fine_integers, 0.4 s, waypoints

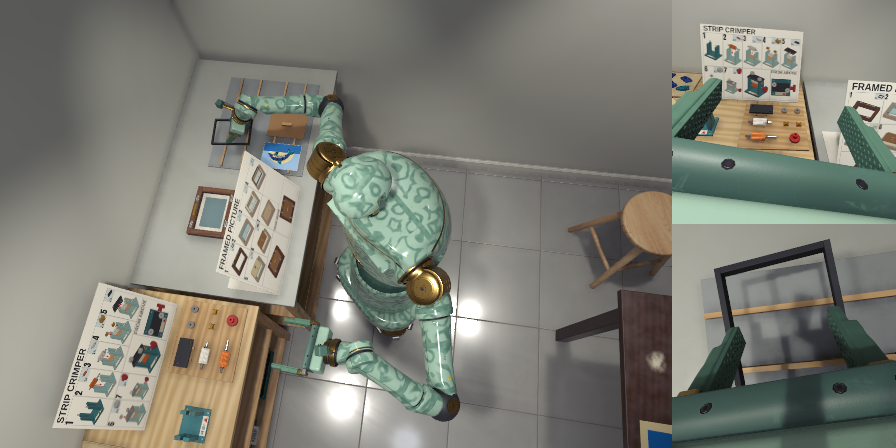R 237 -700 93, 39 -37 -84, -64 -76 3, 79. L 494 137 396, 67 -72 -19, -74 -65 -14, 110. Base. Camera 384 374 1659, -14 -31 -94, -81 59 -7
23732,-70028,9279,26546,-9554,7585,7870,49384,13674,39578,18961,-9964,16696,11000,0,0,0

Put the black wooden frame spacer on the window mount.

30496,-64375,15766,29074,-3795,6806,8156,49403,13684,39559,18962,-9965,16694,11000,-2,0,-2
